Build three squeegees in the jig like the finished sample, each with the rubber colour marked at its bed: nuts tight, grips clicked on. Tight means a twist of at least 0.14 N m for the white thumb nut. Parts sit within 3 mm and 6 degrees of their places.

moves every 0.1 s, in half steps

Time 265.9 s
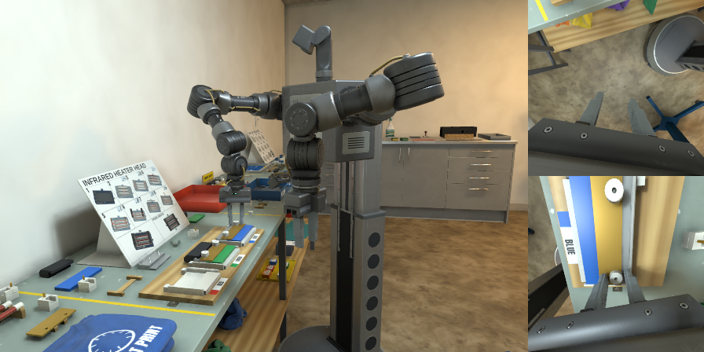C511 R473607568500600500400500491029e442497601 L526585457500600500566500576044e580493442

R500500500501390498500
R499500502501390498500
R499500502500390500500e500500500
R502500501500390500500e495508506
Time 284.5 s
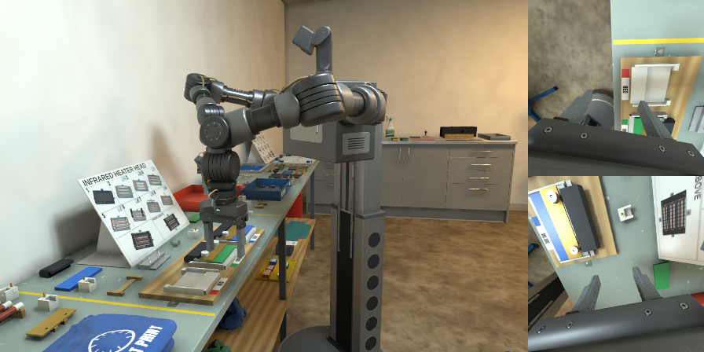C511 R451584586500600499402500522057e431482635 L475592461501600501408500539080e531500456

L431508505499430502500
L439506507499436502500
L449506505500444500500
L464504501498460499500
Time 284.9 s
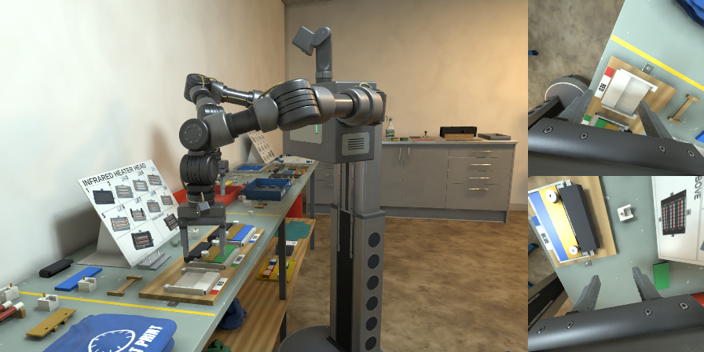C511 R451584586500600499402501522057e431483634 L462593462500600501400500494080e519503464

L477504502498474499500
L488502501499488502500
hold
L500500500500500500500
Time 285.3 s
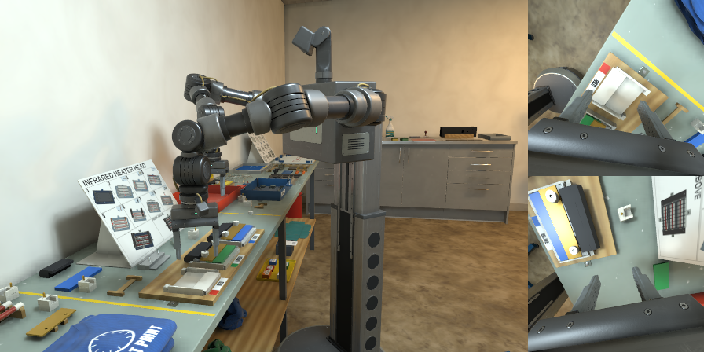C511 R451584586500600499402501522057e431483634 L459594463500600500402500482080e516505467

hold
hold
hold
R506512468499500493503
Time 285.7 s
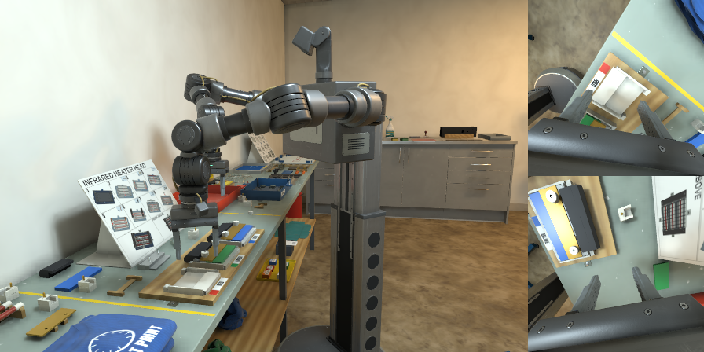C511 R451584586500600499402501522057e431483634 L459594463500600500402500482080e516505467

R516524433499500488500
R524536398497500483500 L501500498
R525544386496500480497
R523560396496500480500
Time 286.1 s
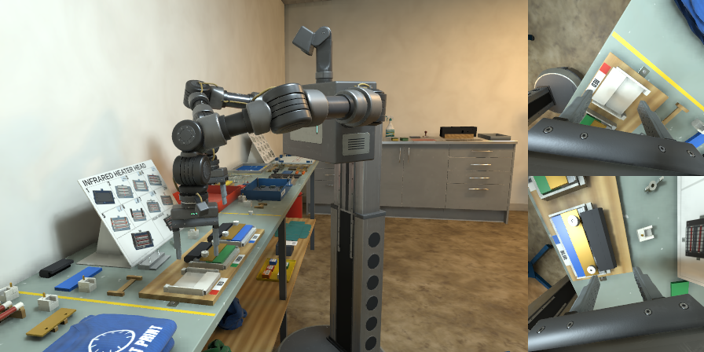C511 R455591568512599497403512522060e433491621 L459594462500600500402500482080e516505467

R519574423496500485500
R511570459497500492500e513554458
R504554486e508534477
R500526500e502518496
